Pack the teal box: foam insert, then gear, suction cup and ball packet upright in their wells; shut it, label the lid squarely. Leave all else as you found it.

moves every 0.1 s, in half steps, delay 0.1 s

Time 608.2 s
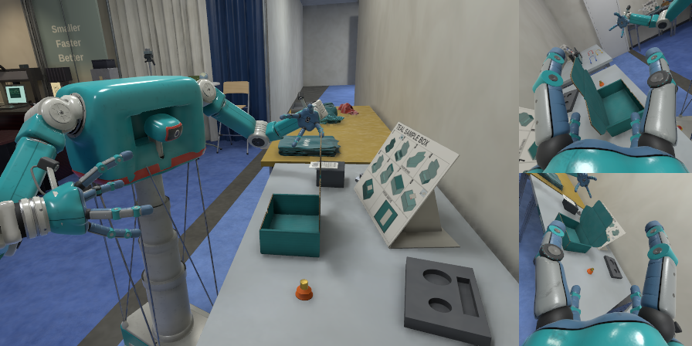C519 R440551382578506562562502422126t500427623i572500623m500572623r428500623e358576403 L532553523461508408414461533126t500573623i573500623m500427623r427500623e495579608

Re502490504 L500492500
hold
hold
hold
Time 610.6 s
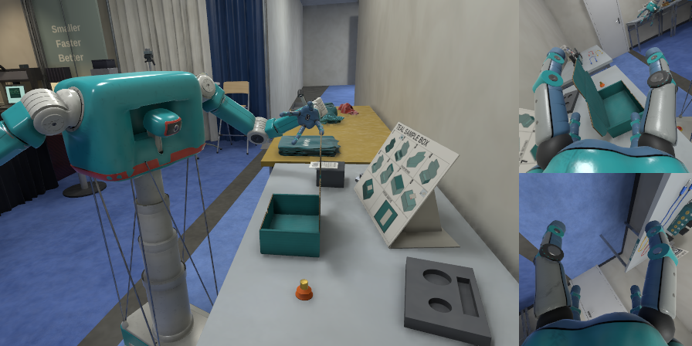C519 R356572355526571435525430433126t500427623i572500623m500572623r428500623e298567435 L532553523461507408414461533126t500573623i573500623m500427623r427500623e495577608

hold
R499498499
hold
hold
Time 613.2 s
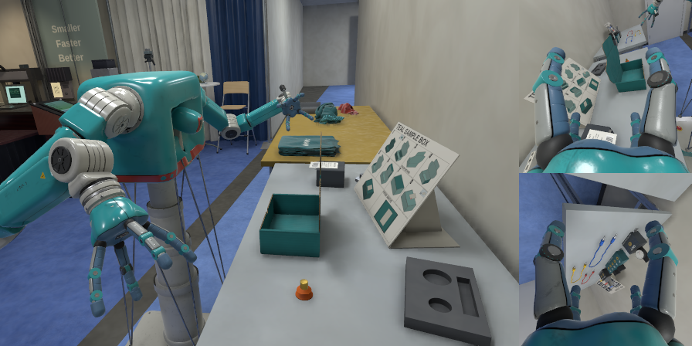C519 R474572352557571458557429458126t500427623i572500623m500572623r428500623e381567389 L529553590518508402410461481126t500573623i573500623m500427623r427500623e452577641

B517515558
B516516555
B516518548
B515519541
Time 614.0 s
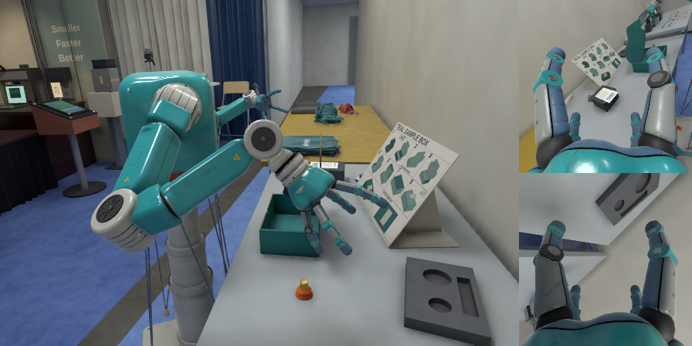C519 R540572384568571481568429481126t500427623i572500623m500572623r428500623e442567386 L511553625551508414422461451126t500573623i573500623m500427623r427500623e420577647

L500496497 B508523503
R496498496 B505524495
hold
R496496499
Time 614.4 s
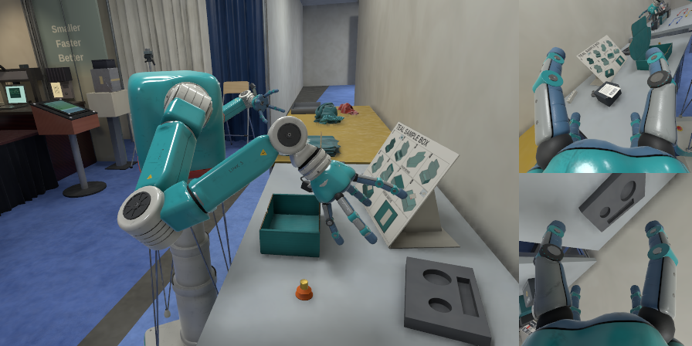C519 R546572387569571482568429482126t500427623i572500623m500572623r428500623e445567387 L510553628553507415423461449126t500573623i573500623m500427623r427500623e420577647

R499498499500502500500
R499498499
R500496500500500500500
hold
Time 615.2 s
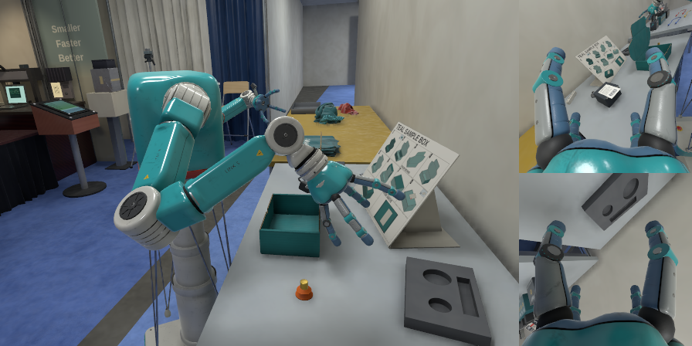C519 R544572386568571481568429481126t500428623i572500623m500572623r428500623e444567387 L511553627552507415423461450126t500573623i573500623m500427623r427500623e420577647

Rt500527506i486500503m500496500r514500503
Rt500528505i486500503m500495501r514500503
R500498500t500531499i489500501m500494501r511500501
Rt500533493i492500500m500494500r508500500 L497496500
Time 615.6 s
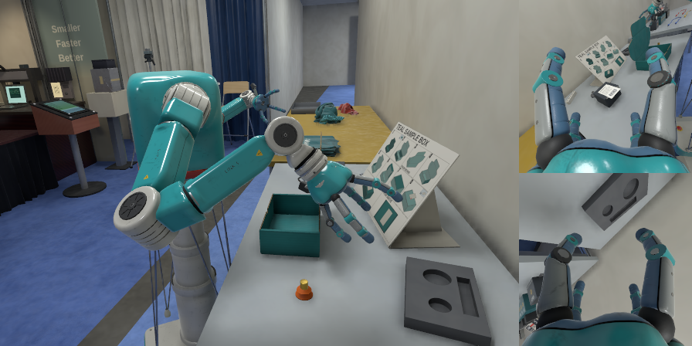C519 R544572386568571481568429481096t500457629i557500626m500566624r443500626e444567387 L511553627552507415423461450126t500573623i573500623m500427623r427500623e421577647

Rt500532489i493500499m500495500r507500499
Rt500530483i494500499m500495499r506500499
Rt500526480i494500499m500494500r506500499
Rt500522480i494500498m500494499r506500498
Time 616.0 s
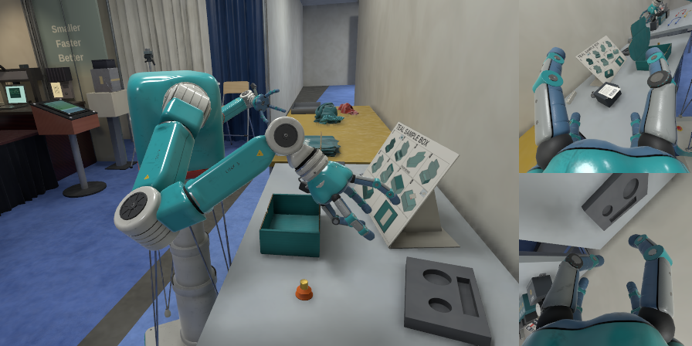C519 R545572386568571481568429481049t500497615i548500626m500559624r452500626e444567387 L511553628552507415423461450126t500573623i573500623m500427623r427500623e421577647

Rt500517484i494500498m500495499r506500498
Rt500513486i494500498r506500498
R507498504500500503500t500511489
R544500514506504517500t500506489
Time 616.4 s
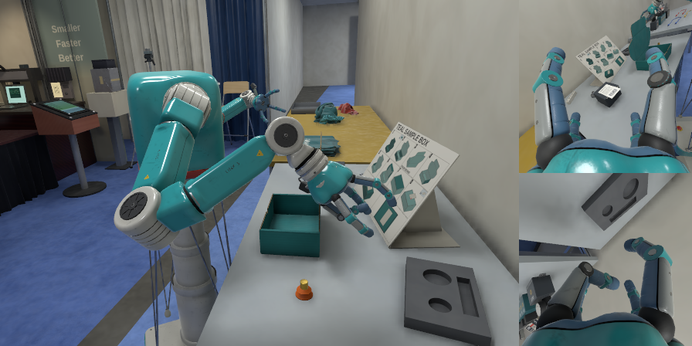C519 R545572386568571481569430481019t500521593i540500623m500553623r460500623e445567387 L511553628552507415423461450126t500573623i573500623m500427623r427500623e421577647

R583504525511508529500
R596522528511508532500t500500495
R592542527510506528500t500500497 L500498500
R583554525508506524500
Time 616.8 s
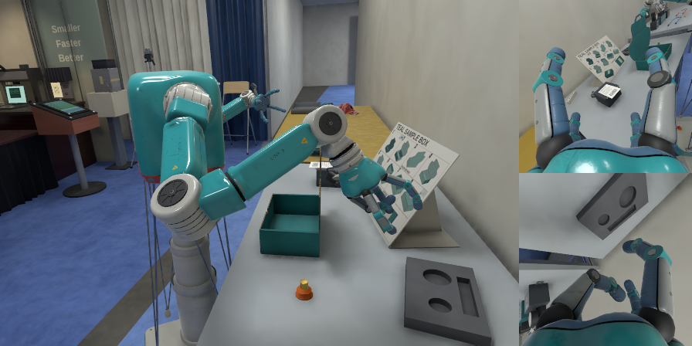C519 R564578392549586484581448473017t500523585i540500623m500553623r460500623e472558384 L511553628552508415423461449126t500573623i573500623m500427623r427500623e421577647

R579564523508506521500
R576572524508504521500
R570576524507504520500t500500501
R562582521508506521500
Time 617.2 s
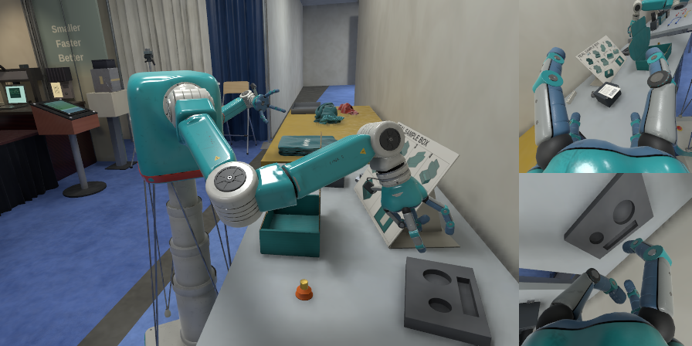C519 R579592397535593487587462467016t500524584i540500623m500553623r460500623e492559392 L511553628552508415423461449126t500573623i573500623m500427623r427500623e420577647

R552580518508506521500
R529550510505502513500
R509514502
hold
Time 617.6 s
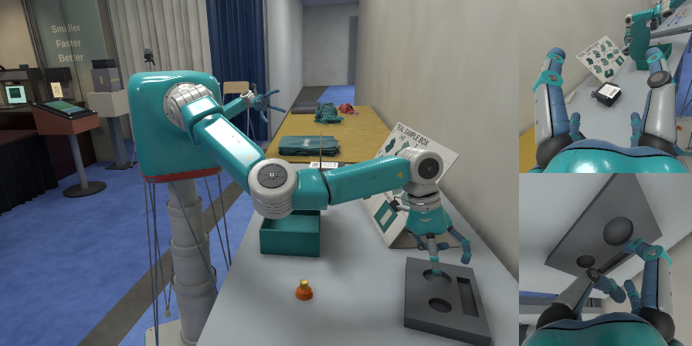C519 R588606400523597490589475463016t500524585i540500623m500553623r460500623e503561401 L511553628552508415423461449126t500573623i573500623m500427623r427500623e420577647

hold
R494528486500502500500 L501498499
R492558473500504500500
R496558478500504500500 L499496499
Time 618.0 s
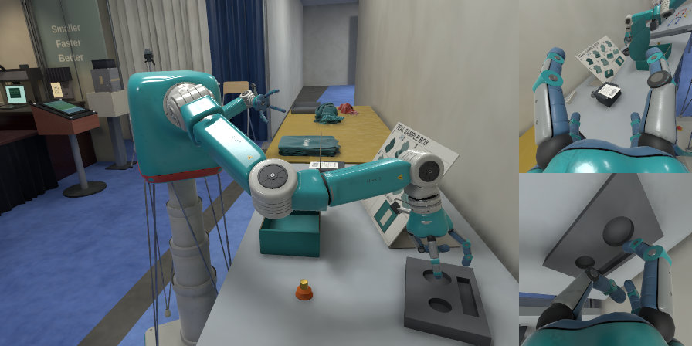C519 R587612397523597490589475462016t500524585i540500623m500553623r460500623e502563402 L511553628552507415423461449126t500573623i573500623m500427623r427500623e421577647

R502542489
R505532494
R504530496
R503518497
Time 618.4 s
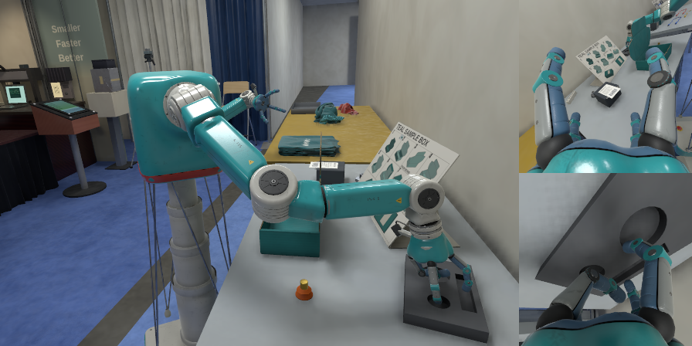C519 R588620395524597490588474461016t500524585i540500623m500553623r460500623e503566404 L511553628552507415423461449126t500573623i573500623m500427623r427500623e421577647

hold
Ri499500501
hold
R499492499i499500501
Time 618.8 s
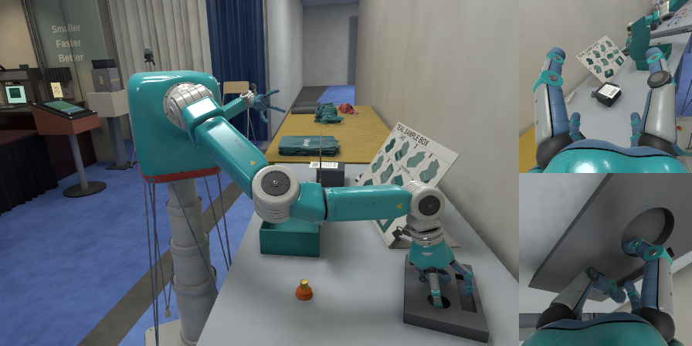C519 R588622395524597490588474461016t500524585i540500623m500553623r460500623e504566405 L511553628552507415423461449126t500573623i573500623m500427623r427500623e421577647

R499466499i499500501
R497434500
R486422509
R475434521i500500499
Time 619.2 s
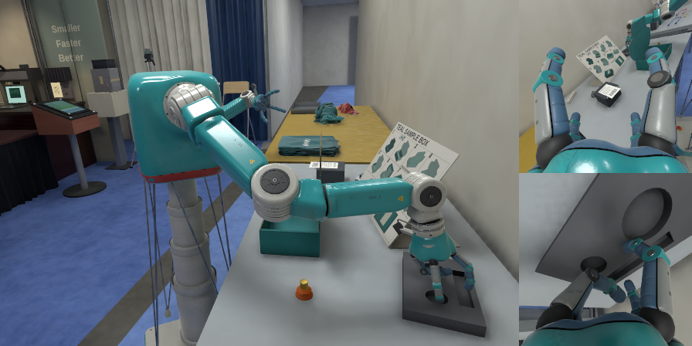C519 R588613395523597489588474461016t500524585i539500624m500553623r460500623e502563401 L511553628552507415423461449126t500573623i573500623m500427623r427500623e421577647

R482462516
R493484505
hold
hold
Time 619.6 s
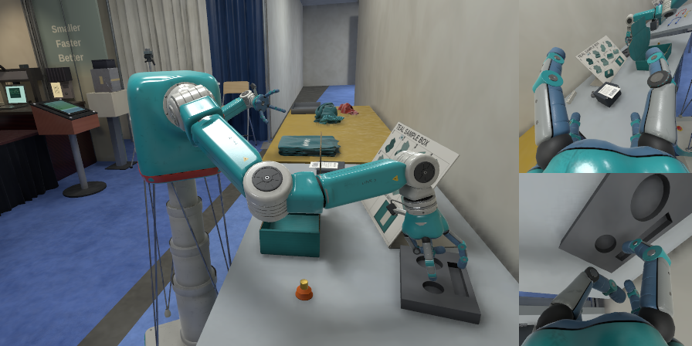C519 R585606398523597489589474461016t500524585i539500623m500553623r460500623e500562399 L511553628552507415423461449126t500573623i573500623m500427623r427500623e421577647

R501498523500496500500
R502498542500494500500
R500498533500494500500
hold
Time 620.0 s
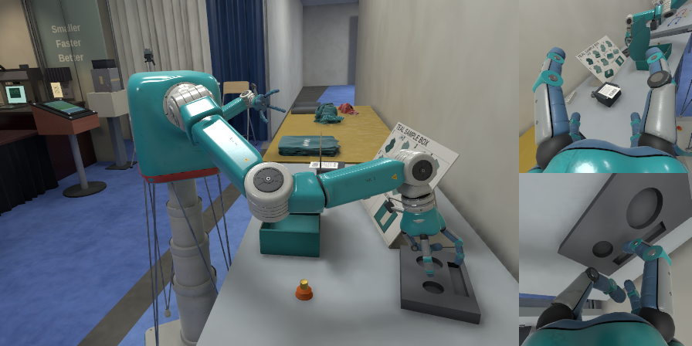C519 R585607404524597490590474464016t500524585i539500623m500553623r460500623e501563401 L511553628552507415423461449126t500573623i573500623m500427623r427500623e421577647

hold
hold
R509496522
R516496542
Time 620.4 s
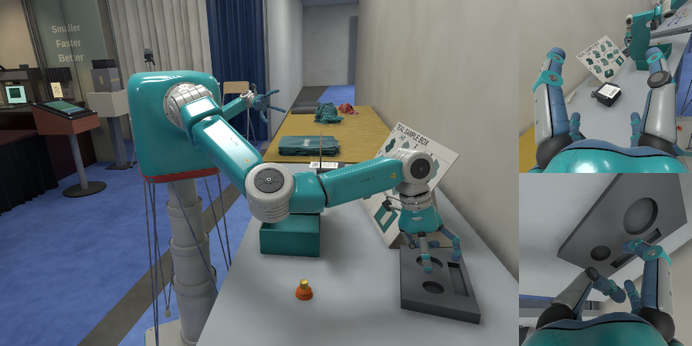C519 R586607406524597490590475465016t500523585i539500623m500553623r460500623e502563401 L511553628552507415423461449126t500573623i573500623m500427623r427500623e421577647

R511496532
hold
hold
hold
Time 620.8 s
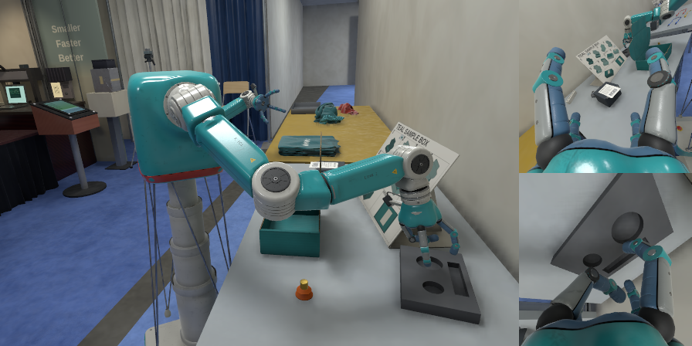C519 R587607410523597490590475465016t500524585i539500623m500553623r460500623e504564403 L511553628552507415423461449126t500573623i573500623m500427623r427500623e420577647

R506526497
R514556494
R514556494
R510540495
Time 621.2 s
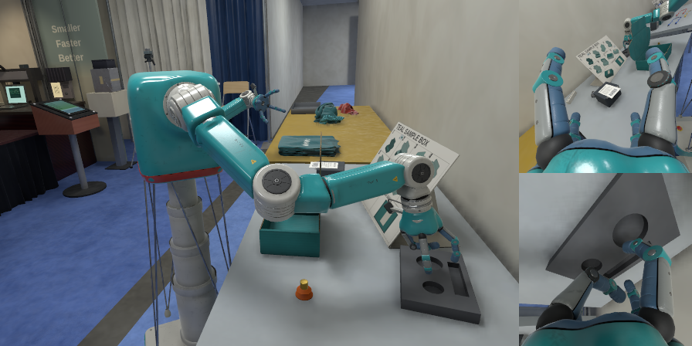C519 R589615409523597490590475464016t500523585i539500623m500553623r460500623e505566407 L511553628552507415423461449126t500573623i573500623m500427623r427500623e420577647

R506532497
R504526496
R503514497
R501502499
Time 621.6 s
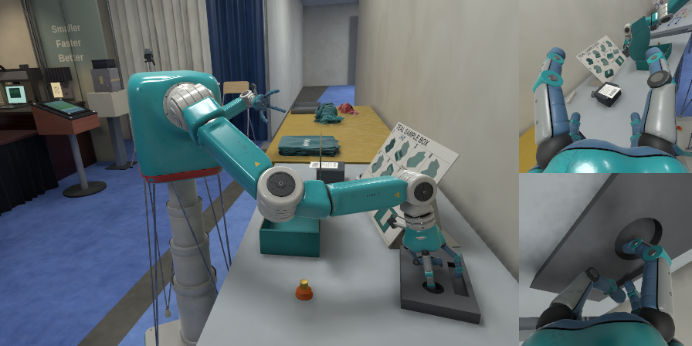C519 R591622408524597491590475465016t500524585i539500623m500553623r460500623e506568409 L511553628552507415423461449126t500573623i573500623m500427623r427500623e420577647

Ri501500500
Ri502500501
hold
R499496499i503500501
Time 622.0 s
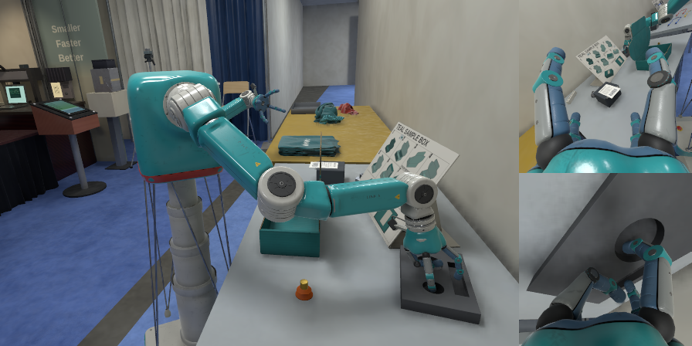C519 R591622408524597491590474464016t500524585i539500623m500553623r460500623e506568409 L511553628552507415423461449126t500573623i573500623m500427623r427500623e420577647

Ri504500501
R500496500i504500501
Ri503500501
hold
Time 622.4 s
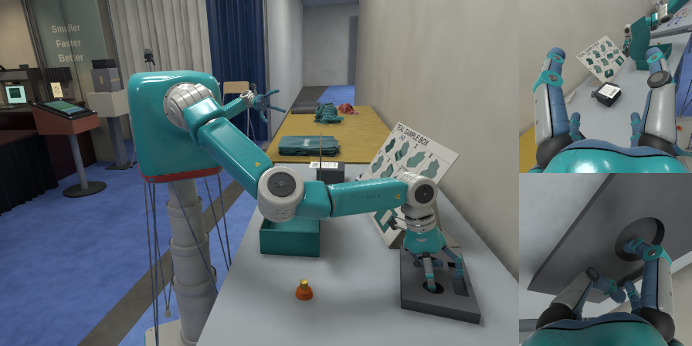C519 R591622408524597490590474464016t500524585i542500624m500553623r460500623e506568409 L511553628552507415423461449126t500573623i573500623m500427623r427500623e420577647

Ri499500500
Ri501500499r510500500
Ri491500499r509500501
Ri489500500r509500501
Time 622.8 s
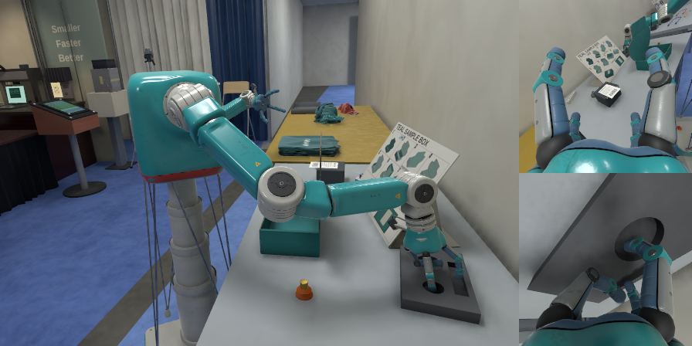C519 R591622408524597490590475464016t500524585i541500623m500553623r466500623e506568409 L511553628552507415423461449126t500573623i573500623m500427623r427500623e420577647

Rr510500500
Ri493500500r510500499
hold
Ri496500500r508500499
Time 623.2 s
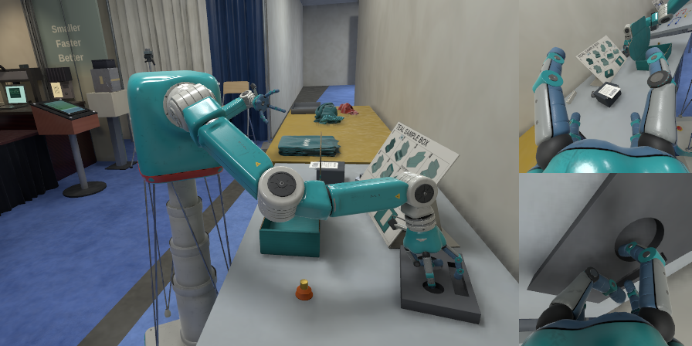C519 R591622408524597490590474464016t500524585i531500624m500553623r475500624e506568409 L511553628552507415423461449126t500573623i573500623m500427623r427500623e420577647

Ri496500500r510500498
Rr511500498
Rr512500497
Ri495500499r513500496
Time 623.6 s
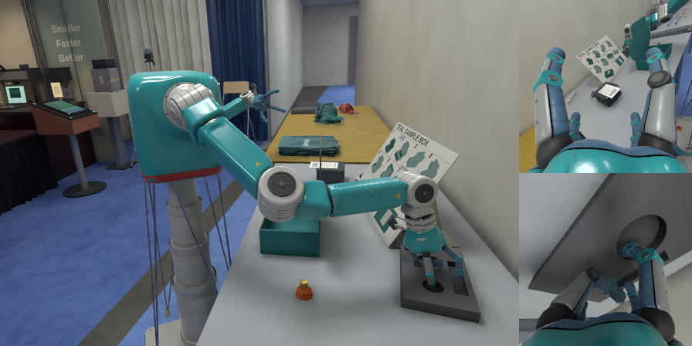C519 R591621408524597490590474464016t500524585i532500624m500553623r478500624e506568409 L511553628552507415423461449126t500573623i573500623m500427623r427500623e420577647

Rr512500494
hold
Ri491500499r499500499
Ri489500500r497500499
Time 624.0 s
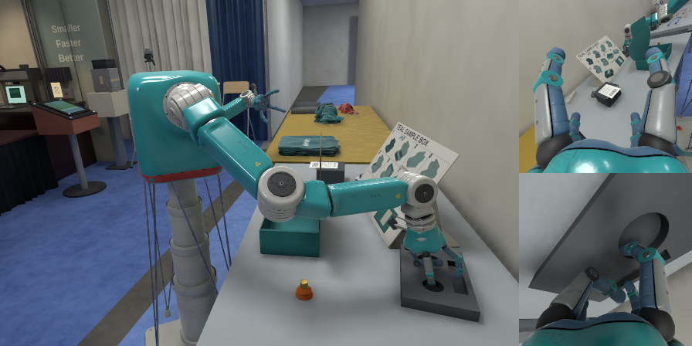C519 R591622408524597491590474464016t500524585i534500624m500553623r480500623e506568409 L511553628552507415423461449126t500573623i573500623m500427623r427500623e420577647

Ri490500500r497500499
Ri492500500r500500498
Rr505500497
Ri494500499r511500497
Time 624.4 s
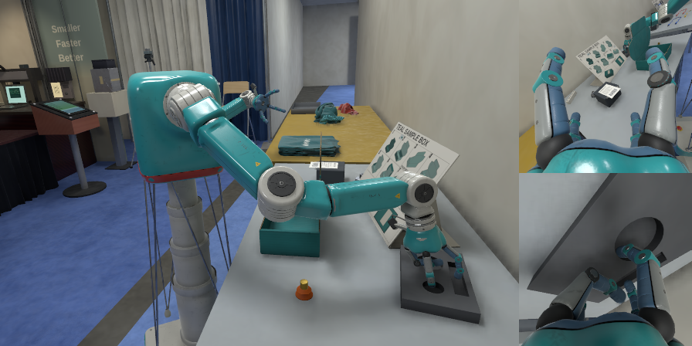C519 R591621408524597491590474464016t500524585i528500625m500553623r473500623e506568409 L511553628552507415423461449126t500573623i573500623m500427623r427500623e420577647

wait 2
Rr506500500
Rr510500499
Rr511500498
Ri492500499r513500497
Rr515500495
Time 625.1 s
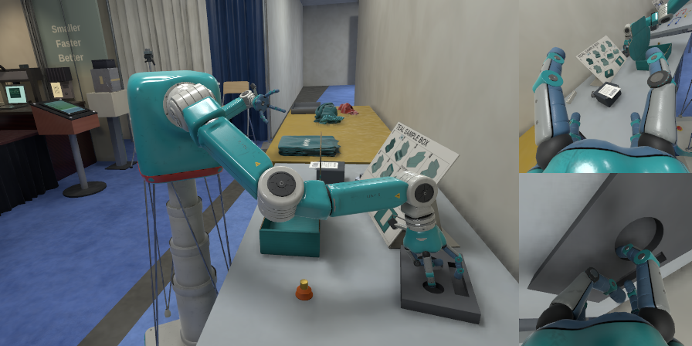C519 R591621408524597490590474464016t500524585i529500626m500553623r475500625e506568409 L511553628552507415423461449126t500573623i573500623m500427623r427500623e420577647

R499498501i491500499r516500494 L499494501499498499500t500496500i496500500m500504500r504500500
R496486499 L498486511486488495500t500488500i488500500m500512500r512500500
R493468496 L494476522471476490500t500488500i488500500m500512500r512500500
R484446488 L489472530465470487500t500490500i489500500m500511500r511500500
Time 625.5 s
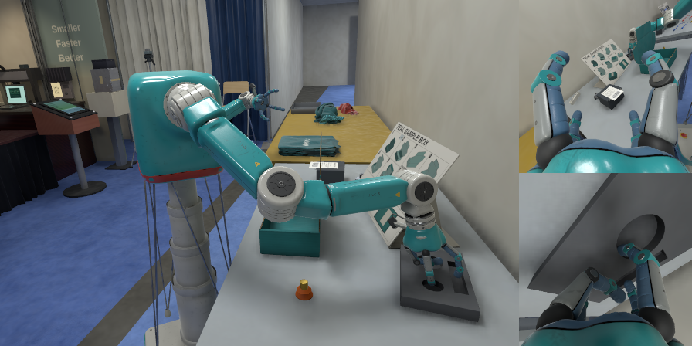C519 R591618408524597490590475464016t500523585i532500627m500553623r478500624e505567407 L511551630560496420426458447112t500563623i563500624m500437624r437500624e417581644

R472432480 L486472536463468487500t500494500i489500500m500511500r511500500
R465428476 L483472539458468489500t500495500i489500500m500511500r511500500
R461434475 L481472545454466491500t500495500i489500500m500511500r511500500
R451446471500498500500 L478476551453464492500t500494500i489500500m500511500r511500500
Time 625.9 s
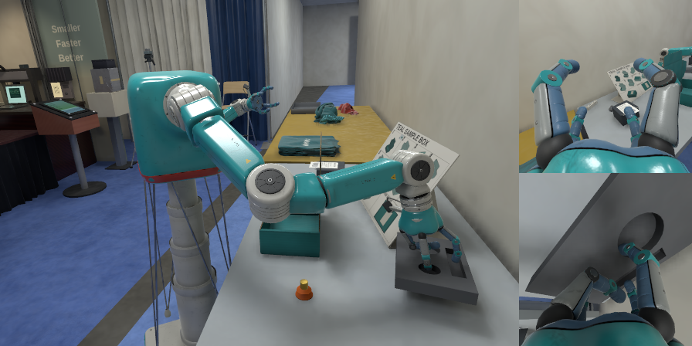C519 R582603402524597490590474465016t500524585i532500627m500553623r479500624e499562399 L507544641577466447437445445090t500554624i549500623m500451623r451500623e410590635

R439458466500496500500 L475480553450464492500t500493500i489500500m500511500r511500500
R427470461500494500500 L471484558447466495500t500492500i488500500m500512500r512500500
R419478458500492500500 L469488561445466498500t500491500i488500500m500512500r512500500
R415482457501492501500 L467494562443466500500t500491500i488500500m500512500r512500500
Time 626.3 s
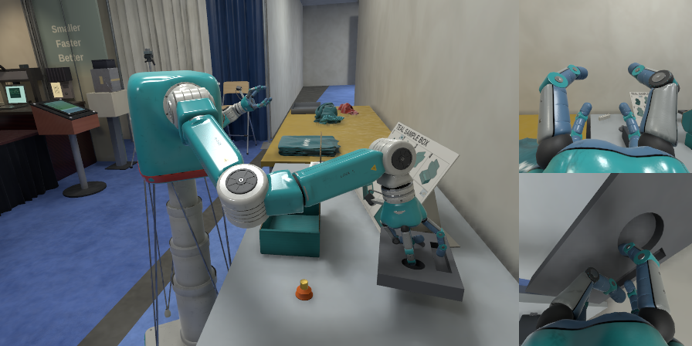C519 R566598394525597491592474469016t500524585i532500627m500553623r479500624e484559389 L501541655585450486449426457067t500544624i536500624m500464624r464500624e403597624

R413484459501492501500 L467502562443466502500t500490500i492500500m500508500r508500500
R413484461500494500500 L465510562442466507500t500488500i494500500m500506500r506500500
R414484467500494500500 L460516561441466508500t500487500i496500500m500504500r504500500
R413488474 L457522559441466511500t500496499i492500498m500508498r508500498
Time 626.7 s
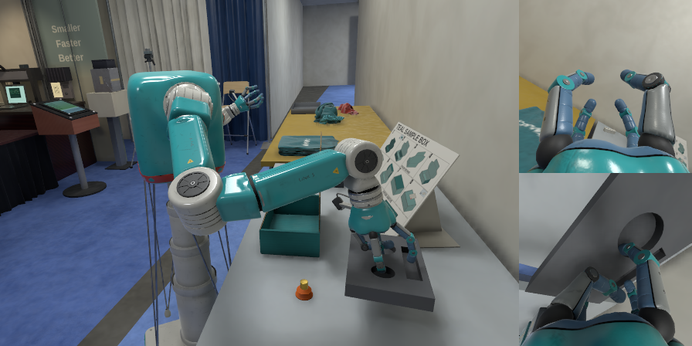C519 R547595386525597493593474474016t500524585i532500627m500553623r479500624e465558382 L493544670586457529461410483045t500530624i528500624m500472624r472500624e388594625

R411490481500496500500 L457530556441466514500t500488495i480500492m500520492r520500492e399392592
R413492488 L457538550443466518500t500495498i495500498m500505498r505500498e428394575
R415496495 L455544543444468522500t500489497i490500496m500510496r510500496e453406557
R412498501 L453546536444470525500t500504502i508500503m500492503r492500503e465414547
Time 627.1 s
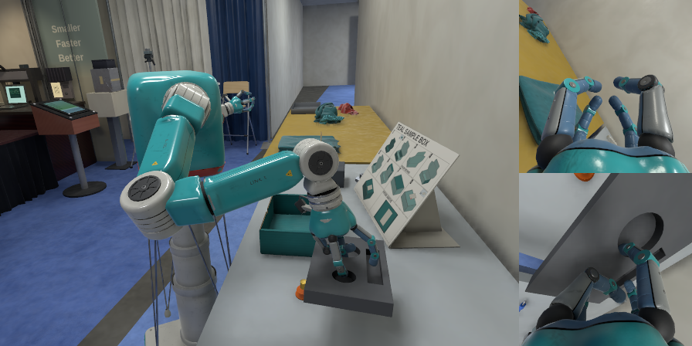C519 R530594384526596493593474476016t500524585i532500627m500553623r479500624e446559382 L485552680580484558472405512027t500523621i517500620m500483620r483500620e371572641

R412496504 L452548532446470526500t500504502i509500503m500491503r491500503
R412496504 L450546525449472529500
R418498504 L450546516452474532500i506500502m500494502r494500502
R449498502 L448544509456474533500
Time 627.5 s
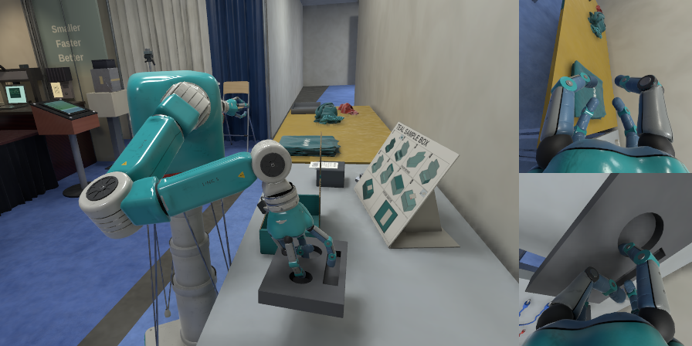C519 R511594385526596493593474475016t500524585i532500627m500553623r479500624e426559387 L474564686566525571486411544039t500527623i525500623m500475623r475500623e367555648

L448542507458476534500
L450538501460478534500
L450534498465480533500
R500496500 L449528497467482533500
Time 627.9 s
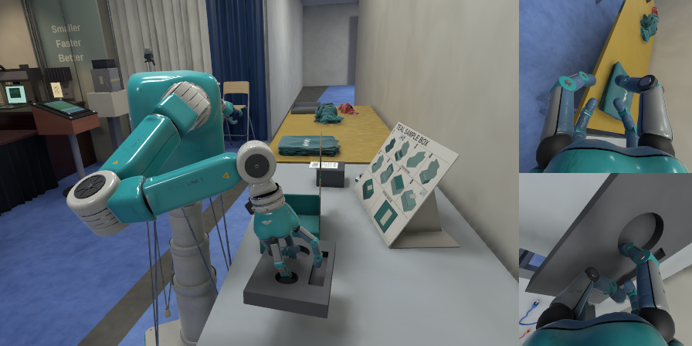C519 R509594385525597493593474475016t500524585i532500627m500553623r479500624e425559388 L461575686540563566499428570040t500527623i527500623m500473623r474500623e367544653

L454522494472484531500
L473512494484490521500
hold
L497498500499500501500
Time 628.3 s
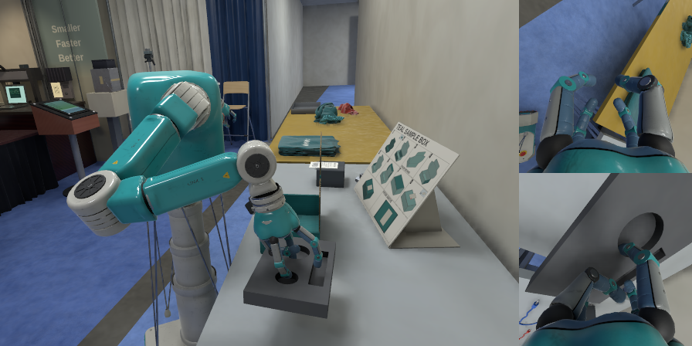C519 R509594385525597493593474475016t500524585i532500627m500553623r479500624e425559388 L456578685528574561503436577040t500527623i527500623m500473623r474500623e368539654

hold
L500496500
hold
hold
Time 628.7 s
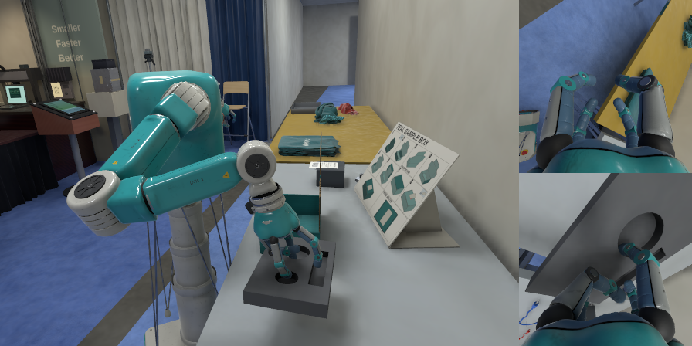C519 R509594385525597493593474475016t500524585i532500627m500553623r479500624e425559388 L456578685528574561503436577040t500527623i527500623m500473623r474500623e368539654

L501496501
L501494501
hold
hold
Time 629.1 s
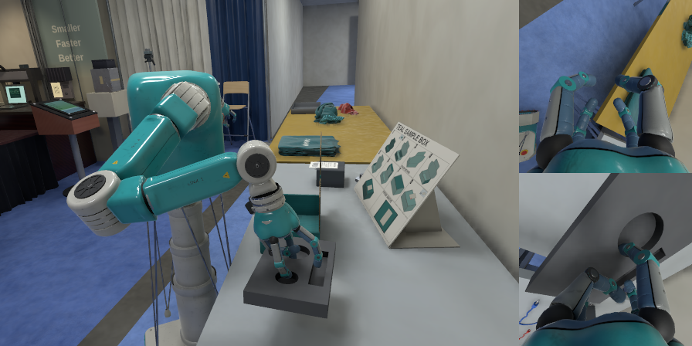C519 R509594385525597493593474475016t500524585i532500627m500553623r479500624e425559388 L456578685528574561503436577040t500527623i527500623m500473623r474500623e369539655

hold
hold
R501496501 B500500499
L503498500 B500500498
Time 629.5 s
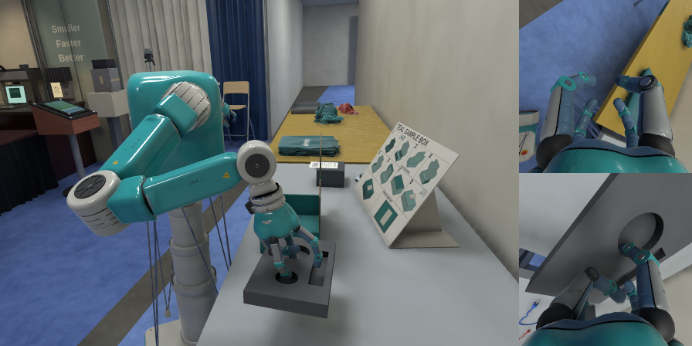C519 R509594385525597493593474475016t500524585i532500627m500553623r479500624e425559388 L456578685528574561503436577040t500527623i527500623m500473623r474500623e369539655

R501498501 L506498500 B500500496
R501498501 L507496498500502500500 B500500495
R504496501500498500500 L507496498 B500500493
R504496501 L506496497 B500500492
